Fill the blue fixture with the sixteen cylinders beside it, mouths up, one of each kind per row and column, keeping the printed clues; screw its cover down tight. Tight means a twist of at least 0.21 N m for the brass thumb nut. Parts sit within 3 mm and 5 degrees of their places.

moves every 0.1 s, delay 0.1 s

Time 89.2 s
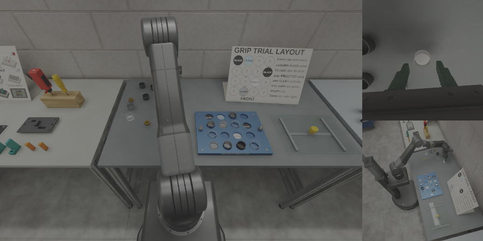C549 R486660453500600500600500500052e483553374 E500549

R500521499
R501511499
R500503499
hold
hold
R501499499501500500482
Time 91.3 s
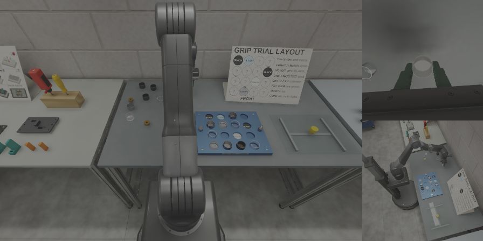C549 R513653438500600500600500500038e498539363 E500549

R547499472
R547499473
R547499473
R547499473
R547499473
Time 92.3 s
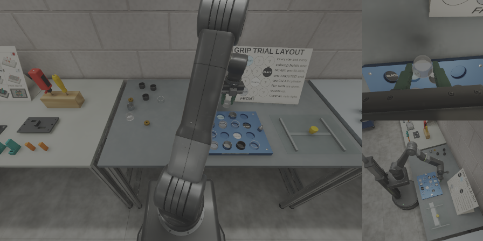C549 R564653409500600500600500500038e525533351 E500549

R544506474
R534512481
R521517488
R509512494
R502503497
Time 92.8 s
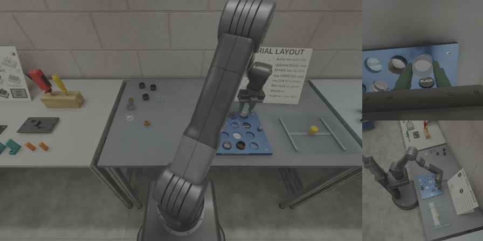C549 R582659399500600500600500500038e534537351 E500549

hold
hold
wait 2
R498499499
hold
R498499500
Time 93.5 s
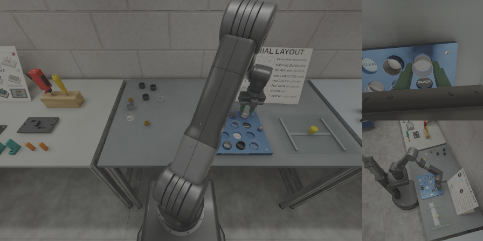C549 R582659399500600500600500500038e534537351 E500549

hold
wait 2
R499500498
R499502498
R500504499
R500505499
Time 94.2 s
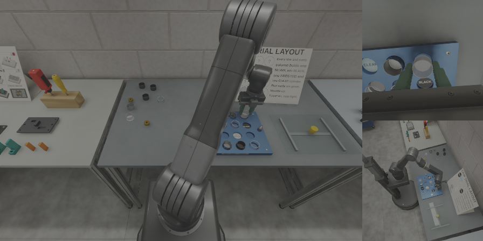C549 R582660399500600500600500500038e535537351 E500549

R499505499
R499505499
R499505500
R499503499
hold
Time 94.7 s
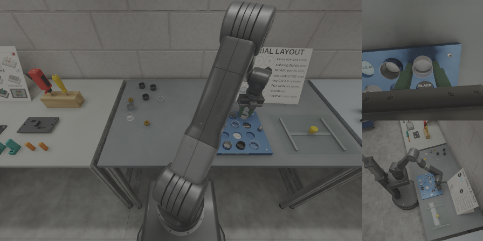C549 R582663399500600500600500500038e535539353 E500549

R499500499
hold
hold
R499500499500500500514
hold
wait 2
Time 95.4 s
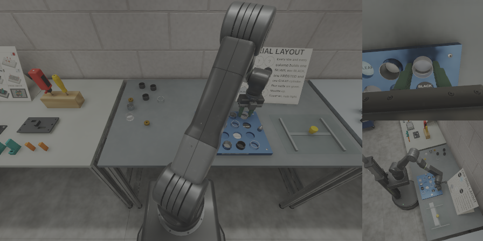C549 R582664399500600500600500500052e535539353 E500549

R498490499
R497475500
R487468503
R470472508
R456481513
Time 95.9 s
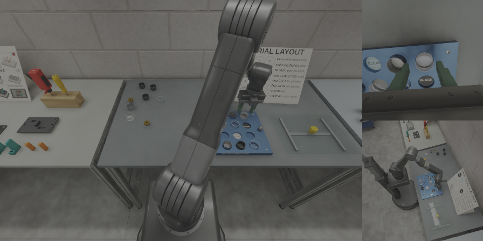C549 R575653401500600500600500500052e529533349 E500549

R450491514
R449498515
R449500514
R449499514
R449499514
